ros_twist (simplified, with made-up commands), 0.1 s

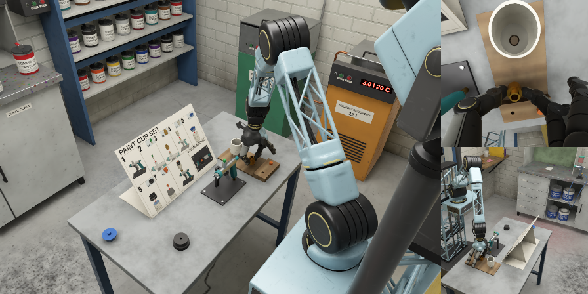R 566 -367 52, 0 -1 -100, -20 -98 1, 23, tips 0 -24 175, 30 109 169, 0 22 177, -30 111 168. Base. Camera -54 656 1064, 48 -62 -62, -78 -63 2

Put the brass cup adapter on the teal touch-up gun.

twist: {linear: {x: -0.004, y: 0.009, z: 0.181}, angular: {x: 0.00, y: 0.00, z: 0.00}}
gripper: {position: 0.008}
thumb: {thumb_x: 0.000, thumb_y: 0.000, thumb_z: 0.000}
index: {index_x: 0.000, index_y: -0.030, index_z: 0.017}
middle: {middle_x: 0.000, middle_y: 0.000, middle_z: 0.000}
ring: {ring_x: 0.000, ring_y: -0.023, ring_z: 0.016}
cmd_vel: {linear: {x: 0.000, y: 0.000}, angular: {z: 0.00}}
